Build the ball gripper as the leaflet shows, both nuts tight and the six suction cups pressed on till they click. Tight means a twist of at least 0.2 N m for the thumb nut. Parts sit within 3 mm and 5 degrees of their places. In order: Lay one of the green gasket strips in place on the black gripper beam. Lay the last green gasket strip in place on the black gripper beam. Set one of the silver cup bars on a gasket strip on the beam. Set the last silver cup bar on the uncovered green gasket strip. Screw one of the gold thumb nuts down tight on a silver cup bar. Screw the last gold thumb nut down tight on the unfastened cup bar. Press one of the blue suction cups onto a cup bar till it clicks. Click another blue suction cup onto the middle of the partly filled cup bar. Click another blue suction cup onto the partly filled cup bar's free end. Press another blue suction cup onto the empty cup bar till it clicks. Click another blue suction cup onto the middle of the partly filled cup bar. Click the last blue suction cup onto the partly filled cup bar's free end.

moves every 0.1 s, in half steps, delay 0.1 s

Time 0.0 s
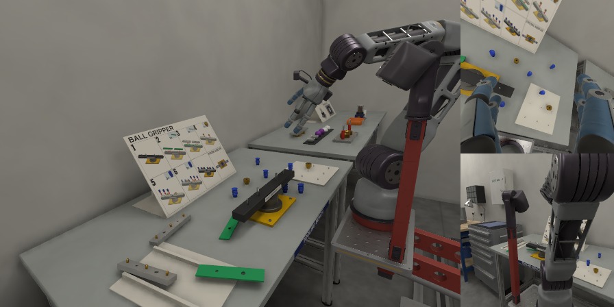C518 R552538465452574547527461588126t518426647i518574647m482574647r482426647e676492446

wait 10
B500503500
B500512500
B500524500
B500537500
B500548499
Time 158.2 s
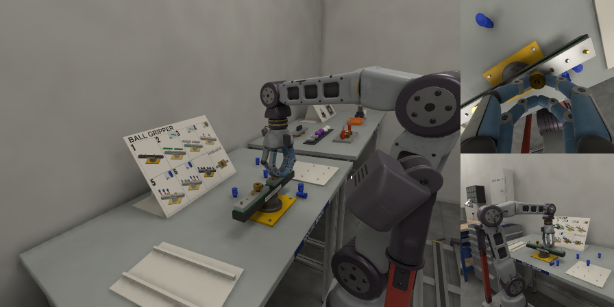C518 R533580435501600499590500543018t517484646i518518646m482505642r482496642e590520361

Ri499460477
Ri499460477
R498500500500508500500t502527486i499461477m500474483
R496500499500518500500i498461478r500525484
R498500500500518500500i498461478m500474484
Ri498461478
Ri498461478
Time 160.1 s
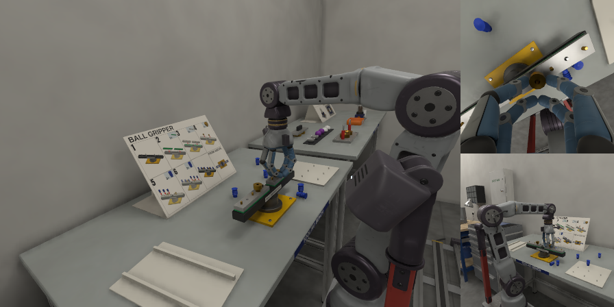C518 R532580435501600499593500536025t517480646i518521647m482509643r482493643e590520361

R500486500500498500500t501492500m500516503r500483503
R501466502t501497500i500504499m500512502r500487502
R499452520501492504500i500500499m500507501r500492501
R497452543502484509500i500499500
R505466555506464518500
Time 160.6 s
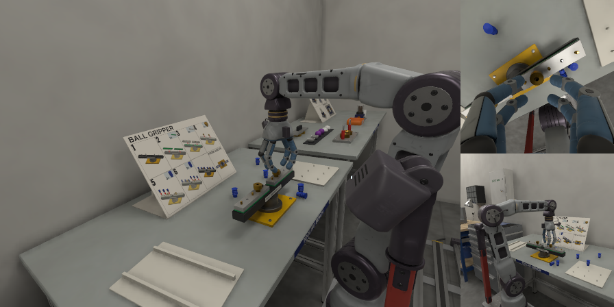C518 R532572438499600500591501540040t519472647i518528646m482526646r482474646e589520361

R519482554512440526500
R533496548519428532500m500501500
R540510537525428533500
R545518528527432532500
R550526521531436531500
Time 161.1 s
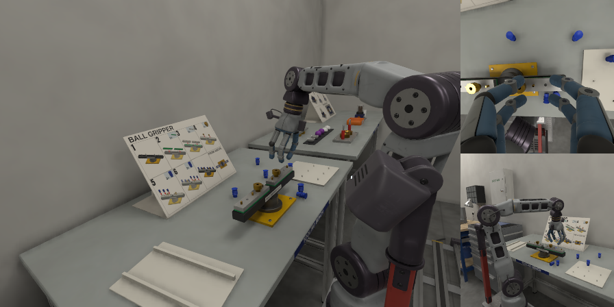C518 R538570450472596506556511582039t519473647i518528647m482527646r482473646e584520357

R555532518535440532500
R561536511538444530500
R566540507540448529500
R572544500542452529500
R581546492539460526500
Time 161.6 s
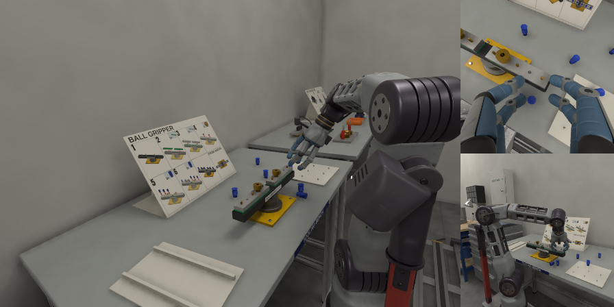C518 R552578454442581513510491599039t519473647i518528647m482527646r482473646e573521352

R585546480533468523500
R577536474520482518500
R563526473508494510500
R538514481
R515506489498500500500
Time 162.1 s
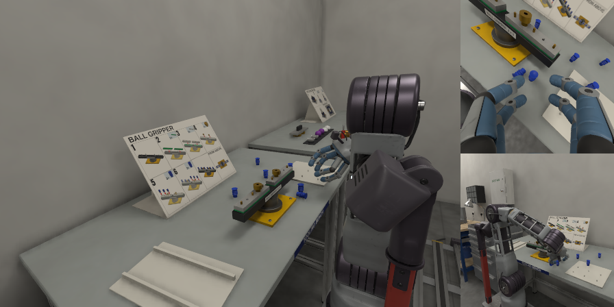C518 R571587448427566517496471596039t519473647i518528647m482527646r482473646e565519362

hold
R500500500
hold
hold
R489506503496498491500t500502500i500498500m500498500r500501500
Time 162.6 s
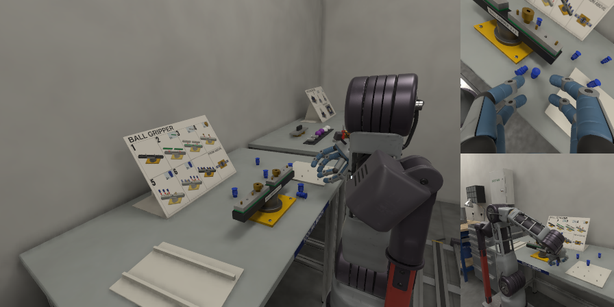C518 R572587448427567517496472596039t519473647i518528647m482527646r482473646e565519363

R477514509491498479500t500501500m500499500
R466518510486496467500t500508498i500489497m500489497r500511498
R464518512484494459500t500501500i500499500m500499500r500500501
R462518511484492450500i500500501m500500501r500500501
R464520512486490449500t500499501i500502501m500502501r500498501
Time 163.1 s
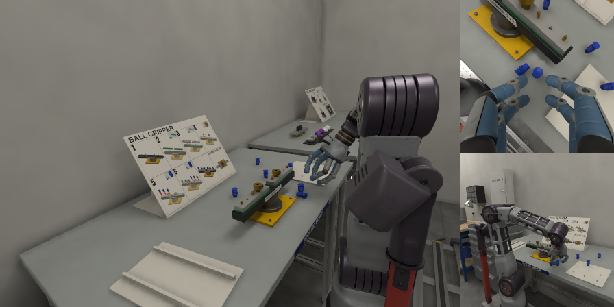C518 R565592450446584506486484598030t519477646i518523646m482522646r482477646e568519359

R471518509487490455500
R477518509488492464500
R486522505491496477500
R491526502495498488500
R496530499499500496500
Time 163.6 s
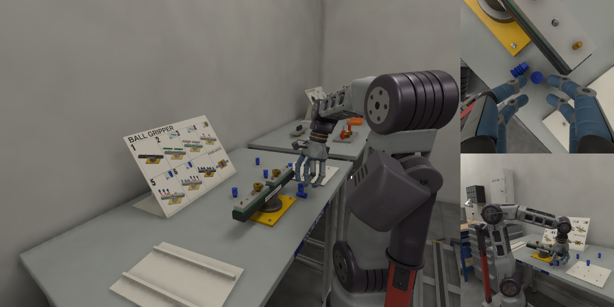C518 R560597451475597494477500597031t519477647i518524646m482523646r482476647e576519362

R496530499
R498520500
hold
R500500500500500500500
hold
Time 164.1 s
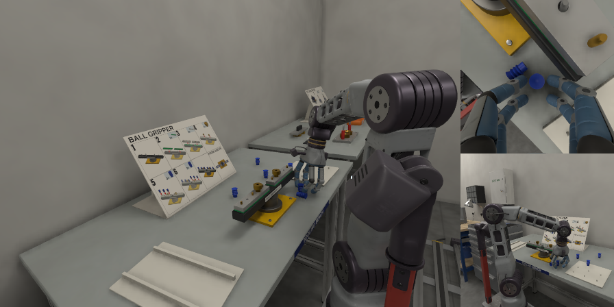C518 R559602451476597494477500597031t519477647i518524646m482523646r482476647e576518363

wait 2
Rt500502500i500499500r500502500
Rt500505500i500495500m500496500r500505500
R498498500t500508500i500492500m500492500r500508500
Rt500505500i500490500m500490500r500505500
Rt500505500i500496500m500496500r500505500
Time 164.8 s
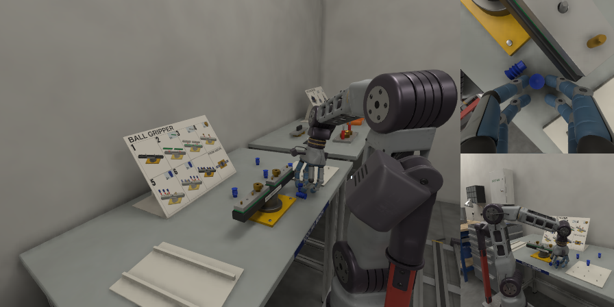C518 R559602451477597494477501597020t519483647i518518646m482519646r482482647e577518363

Rt499500500i500501500m500496500r500505500
Rt500507498i500491497m500493498r500508497
Rt500516493i500475489m500479490r500521490
Rt500525487i500464480m500469481r500531481
Rt500523488i500468482m500477486r500523486
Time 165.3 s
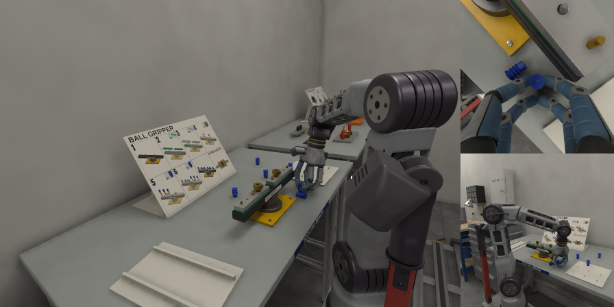C518 R559602451477597494477501597013t518485646i518514646m482506643r482494643e577518363

Rt500522489i500471484m500480489r500520489
Rt500520490i500473486m500481490r500518490
Rt500519491i500474487m500482490
Ri500475488m500482491r500518491
Rt500518492m500483491r500517491
R500498498t500520490i500472485m500479488r500520488
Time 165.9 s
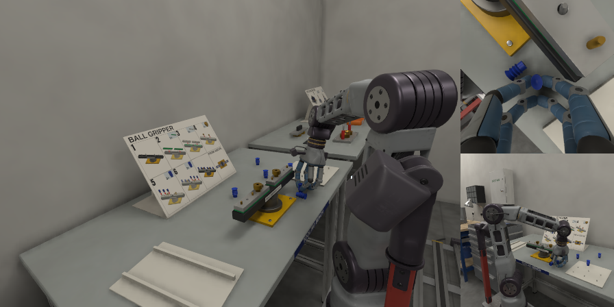C518 R559602451477597494477501597009t519488645i518512645m482505643r482495643e577518363

R503486495t500525486i500465479m500473482r500527482
R505472489t500526485i500464478m500472481
R505464472t500527485i500464478m500472481r500528481
R502460451498498500500
R487448431498490500500
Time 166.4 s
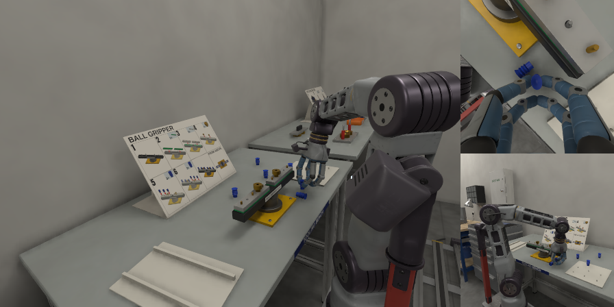C518 R560596447476597494477501597008t519488645i518512645m482505642r482495642e576519359

R468438422499482498500
R447434423499472498500
R431436429500464500500
R417440436500456502500
R409444444500454502500
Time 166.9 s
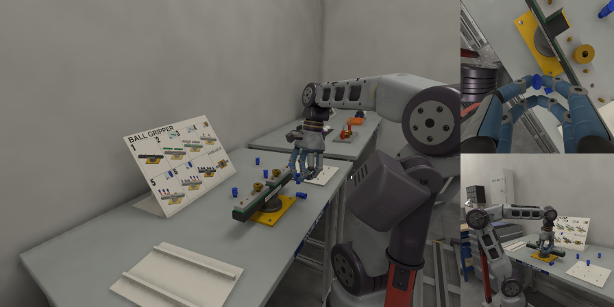C518 R549581428480597490456501590007t519488645i518512645m482505642r482495642e584523344

R401454458499456504500t499525486i500465479m500473482r500527482
R400466472499460504500
R408486497497470503500
R424504516498482501500
R449518522
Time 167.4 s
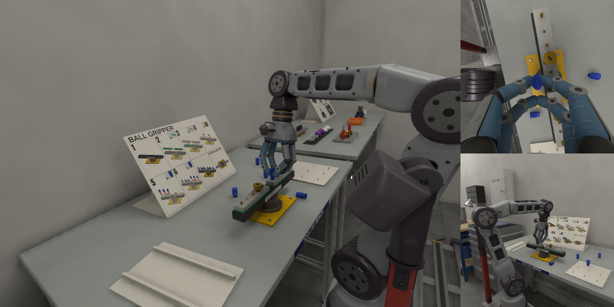C518 R525572421484597483429500571008t518488645i518512645m482505642r482495642e593521355

R473522518
R489516512
hold
R500500500500500502500
hold
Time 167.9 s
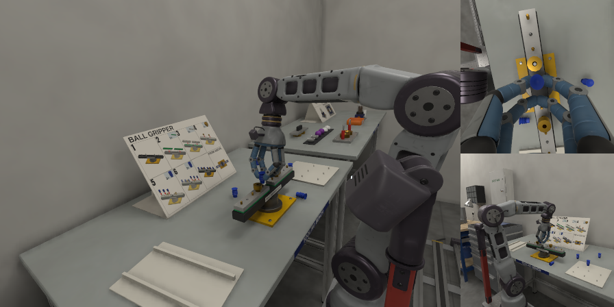C518 R520576424484597482428500570009t518488646i518513646m482505642r482495642e590520362

hold
hold
R500504502503500503500
R500510502507500504500m500474483r500526483
R500512502505500503500
R500512500
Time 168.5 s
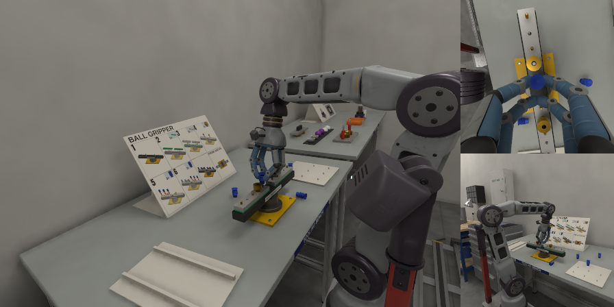C518 R520577425482597484428498570012t518487646i518514646m482505642r482495642e591520360

R500512500
R500514500i500461475m500473482r500527482
R500516502
R500518502t500528484m500472481r500528481
R498520500
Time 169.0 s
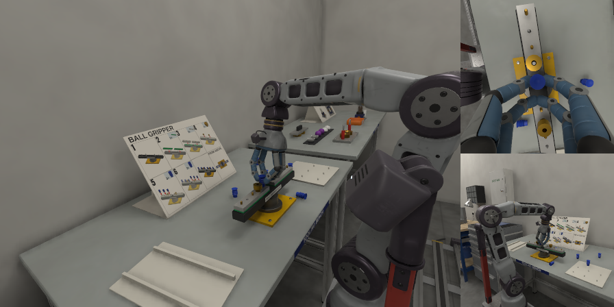C518 R520579425480597485428496570013t518486646i518515647m482505642r482495642e591520360

R498522500
R498518500
R500500500500500500500
hold
R498502500
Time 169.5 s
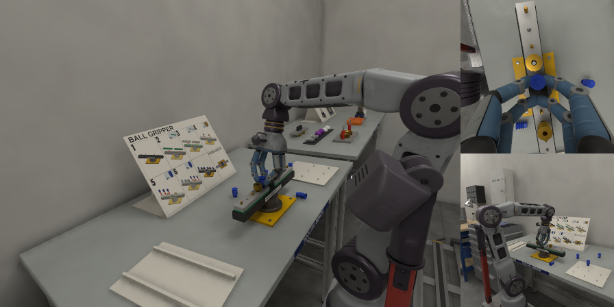C518 R520580425480597484428496569013t518486646i518515646m482505642r482495642e591520359

hold
hold
hold
R500500500
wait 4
R498502500500502500500t500517493i500475489m500483491r500517491
R498502500500502498500t500502499i500497499m500499499r500501499
R498502500500504498500t500499500i500501500m500501500r500499500
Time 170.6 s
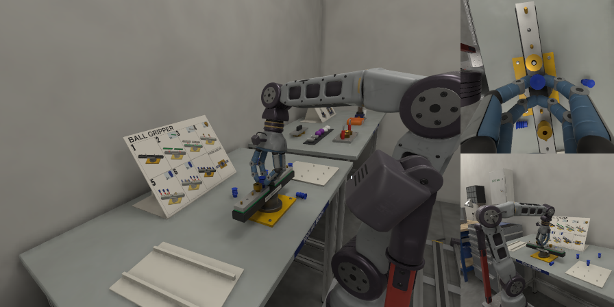C518 R520580425480597485429496570014t518486646i518515646m482505643r482495642e591520359

Rm500502500r500498500
R500504500500504500500r500498500
Rt500500499i500501500m500501500
R500502500500504500500t500497500i500504500m500504500r500496500
R500496500t500492500i500508500m500512502r500489502
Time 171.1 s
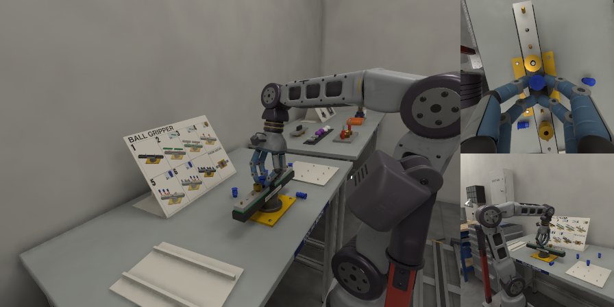C518 R520580424480597485430497572018t518483646i518517647m482508643r482492643e591520359

R502476500t500491501i500506500m500513503r500487503
R503454505504498499500t500495501i500503500m500511503r500489503
R493444511517494498500t500500501
R482446516532486498500t500502500m500503501
R469466525549476494500
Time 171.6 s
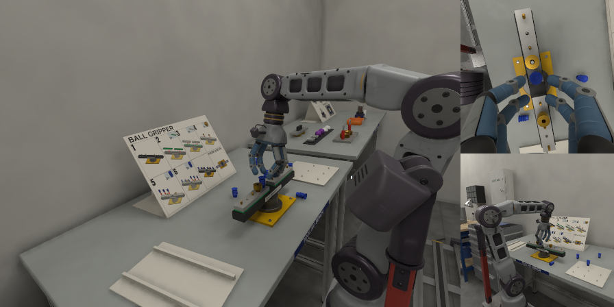C518 R520573426481598490430494571033t518475647i518524647m482522646r482478646e592520359

R461488531563468489500m500501500
R454510536568460482500m500501500r500499500
R451522539568456476500
R448538542566454467500
R446546544563454462500
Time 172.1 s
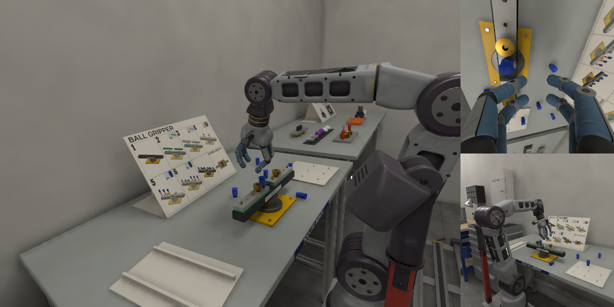C518 R510570435489593536411475538031t518476647i518524647m482523647r482477646e599521366

R444554543555458460500
R446558542545464462500
R455556538530474471500
R468546529517484482500
R483526516508492492500
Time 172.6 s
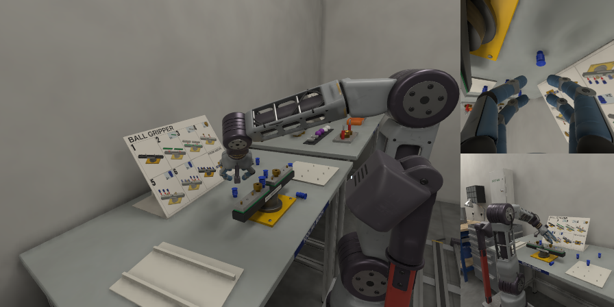C518 R497583447497572570400498498031t518476647i518524647m482523647r482477646e587518375

hold
R500502500
hold
R501504502
R500520508498500501500
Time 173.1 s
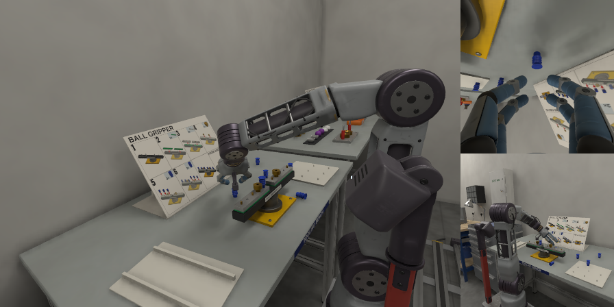C518 R495586449497569572400502494031t518476647i518524647m482523647r482477646e584518376

R500538515
R500546516500500502500
R500542515
R499538512500498502500
R499532512
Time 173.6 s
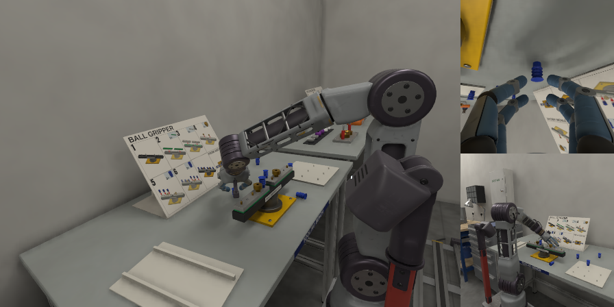C518 R495595452496570572400500494031t518476647i518524647m482523647r482477646e581517377

R500520508
hold
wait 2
R500498498t500504500i500496500m500496500r500503500
R500496498t500507500i500493500m500493500r500506500
Rt500510500i500490500m500490500r500510500
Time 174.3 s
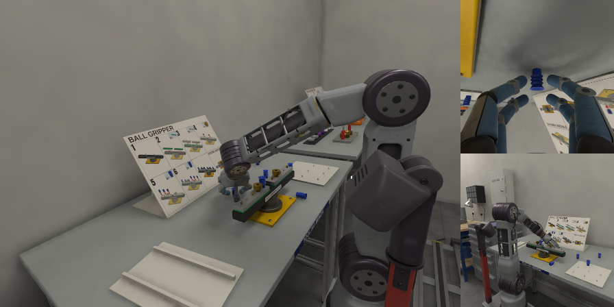C518 R495599453495570571400500494030t518477647i518523647m482523647r482477646e579517377

Rt500505500i500495500m500495500r500505500
Rm500495500r500505500
Rt500506498i500492497m500494498r500506498
Rt500515493i500478490m500481491r500519491
Rt500523489i500468483m500472484r500528485
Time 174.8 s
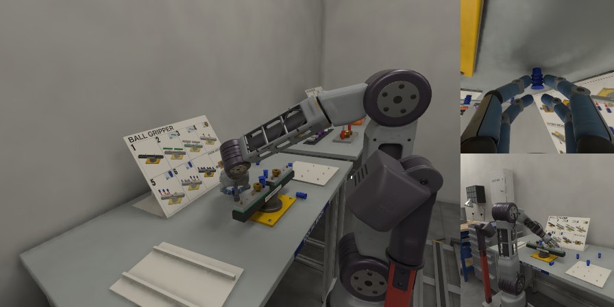C518 R495598453495570571400500494017t518484647i518517647m482513646r482486646e579517377

R500496500t500524487i500465481m500474484r500525485
R500478498500504502500t500526485i500463477m500473482r500526483
R501456494499506504500t500526485i500463477m500473482r500527483
R508436475500514508500t500526485i500463477m500472481r500528482
R516426454499520510500
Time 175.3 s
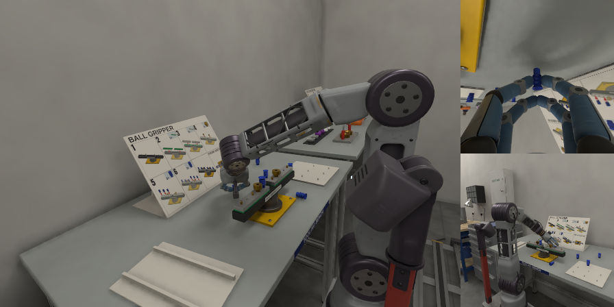C518 R495594453496570571400498496008t518488645i518513645m482504642r482495642e581517377

R522422431500522508500
R525428418499522504500
R528436408500522500500
R530444405499520498500
R530454405499518496500
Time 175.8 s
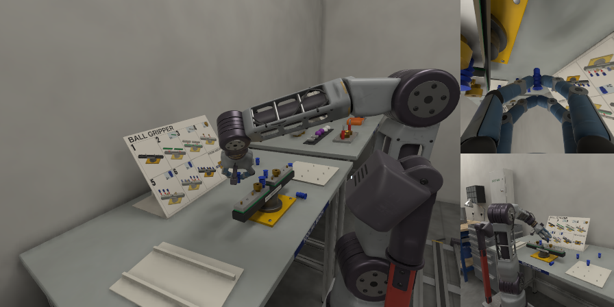C518 R500575435505570571401493514008t518489645i518512645m482504642r482495642e590518376

R529464408500516492500
R524482422501512490500
R520498439498506491500
R512516462498502493500
R505526481498500493500
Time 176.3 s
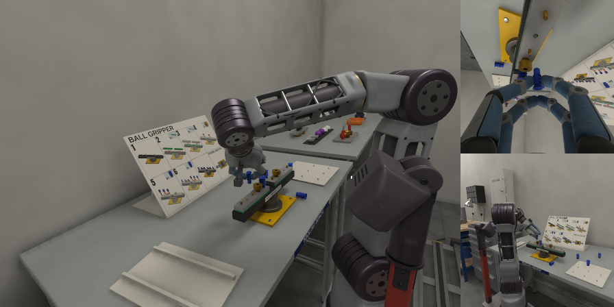C518 R508568414516569570403498524008t518489645i518512645m482504642r482495642e592518380

R501522494
hold
hold
hold
R500502500500500502500
R500508498501500504500
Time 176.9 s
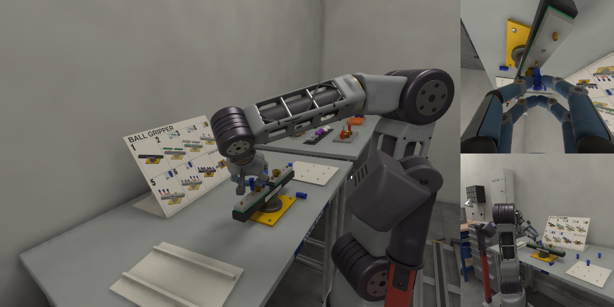C518 R509571412518570570403501524008t518489645i518512645m482504642r482495642e591518381

R501510496503500505500
R500512498
R500512500
R500512500
R500514500
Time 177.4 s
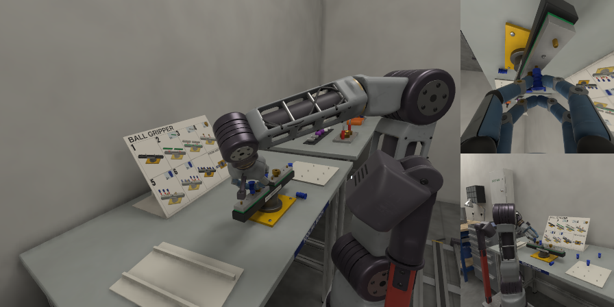C518 R509574411516569570403498524009t518488645i518514646m482504642r482495642e591518381

R500516502
R500518502
R500520502t501526486i500461475
R500520502
R500518502
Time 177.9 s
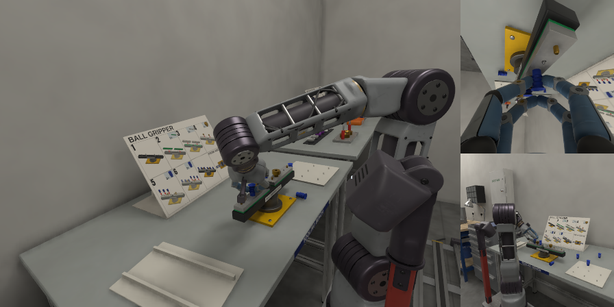C518 R509576411516569570403498524011t517487645i518514646m482504642r482495642e591518381

R500500502
hold
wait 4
R500500500500500500500t500529484i500461476
hold
hold
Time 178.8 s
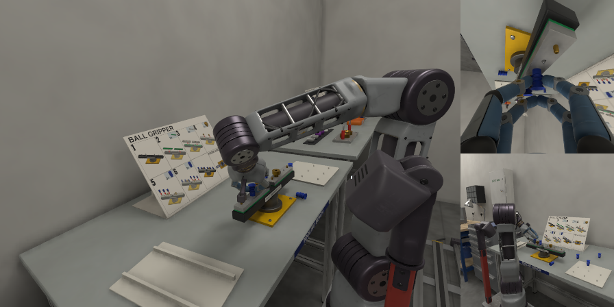C518 R509576411516570570403498524013t518486646i518515646m482504642r482495642e591518381

hold
R500500500
hold
Rm500473481r500527482
Rm500474481r500526482
Rt500525487i500465480m500478485r500522485
R500502502t500511496i500484494m500492495r500508495
R499504504t500499500i500499500m500503500r500497500
R499504504500498500500i500501500m500504500r500496500
R500504502500496500500m500504501r500496501
Rt500500499i500501500
R500502502500498500500t500499500i500502500r500498501
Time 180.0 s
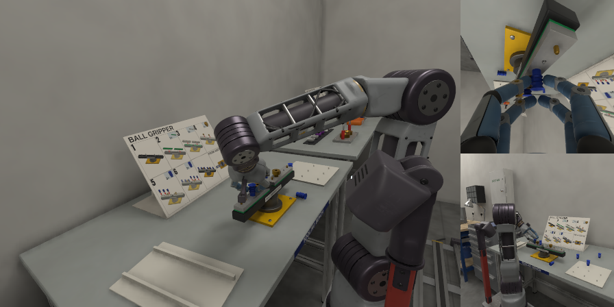C518 R509576411515570570403498523018t518484646i518517647m482509643r482491642e592518381

R500500502500496500500t500494500i500505500m500507501r500493501
Rt500492500i500507499m500512502r500489502
R500484494t501493500i500505500m500512503r500489503
R497464487t500498500i500502500m500509502r500492502
R499454496500502502500r500495502
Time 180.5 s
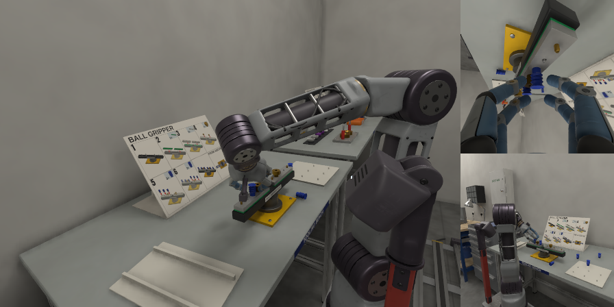C518 R508574411514570571402498521032t518475646i518523646m482521645r482480645e593519381

R503458513501506502500m500502501
R511472546501510502500
R518486577500514500500
R525500603500516500500
R528510617500516500500
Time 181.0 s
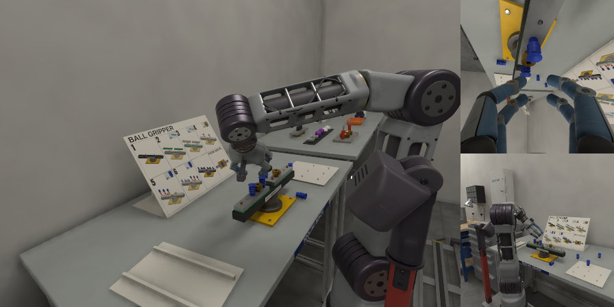C518 R511566421518570569404497528031t518476646i518523646m482524647r482476647e594519379

R531518621500514498500
R529524623500512498500
R529530621500510498500
R529534621500510498500
R529538621501508496500
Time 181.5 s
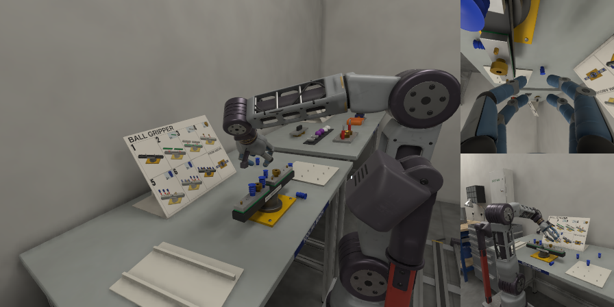C518 R519572452527570566408498540031t518476646i518523646m482524647r482476647e589518374

R530540619501506496500
R527544612500506498500
R523544603500504498500
R520540584
R517532564502500500500
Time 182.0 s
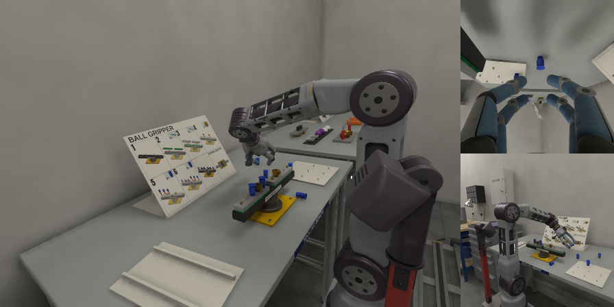C518 R526582480533570563411501545031t518476646i518523646m482524647r482476647e576517379

R509520537
R502508517
R500502502
hold
R500502500
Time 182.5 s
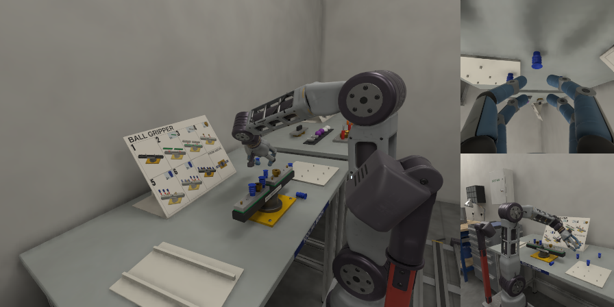C518 R527586487532570564411500545031t518476646i518523646m482524647r482476647e572517382

R501516504
R505536512
R507546514500500498500
R507544514
R507538512
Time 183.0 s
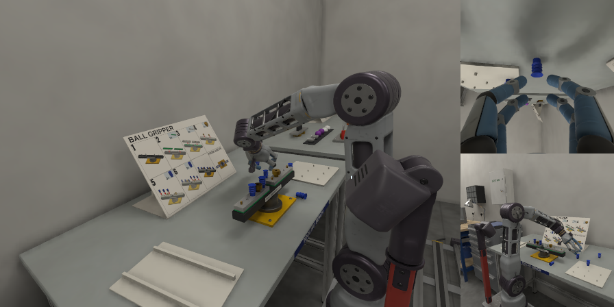C518 R528593489533569564411501545031t518476646i518523646m482524647r482476647e571518384

R505534512
R504522507
hold
hold
hold
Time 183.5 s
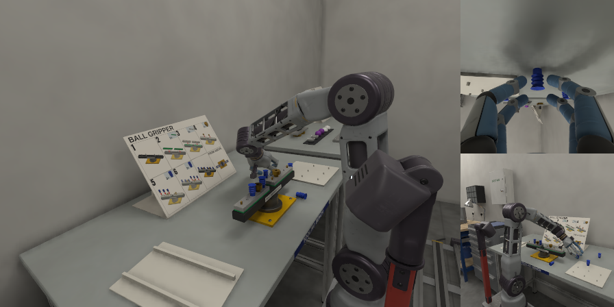C518 R530599491533569564411501545031t518476646i518523646m482524647r482476647e569518387

R498498500t500502500i500498500m500497500r500503500
Rt500505500i500494500m500494500r500506500
Rt500508500i500491500m500491500r500509500
Rt500509500i500495500m500495500r500505500
Rt500504500i500495500m500495500r500505500
Rt501503498i500492497m500493497r500507497
